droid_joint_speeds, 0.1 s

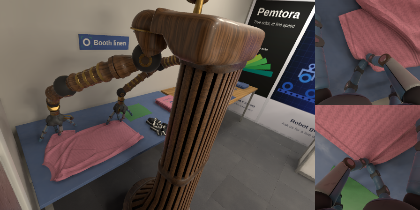R joints 16 69 -126 74 75 -51 71, 633 -33 820, 0 0 -100, 100 -2 0, 0, tips 0 -9 179, 136 0 165, 0 10 179, -136 0 165. L joints 41 64 -115 44 88 -55 16, 747 458 820, 0 0 -100, -99 -11 0, 0, tips 0 7 179, 135 0 167, 0 -12 179, -128 0 171. Torso joints 577. Base. Camera -415 738 1703, 56 -69 -47, -72 -68 14

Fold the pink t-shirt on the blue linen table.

[0.00, 0.00, 0.00, 0.00, 0.00, 0.00, 0.00, 1.00, 0.000, 0.000, 0.000, -0.021, 0.000, 0.017, 0.000, 0.000, 0.000, 0.016, 0.000, 0.012, 0.00, 0.00, 0.00, 0.00, 0.00, 0.00, 0.00, 1.00, 0.000, 0.000, 0.000, -0.026, 0.000, 0.008, 0.000, 0.000, 0.000, 0.015, 0.000, 0.003, 0.000, 0.000, 0.000, 0.00]
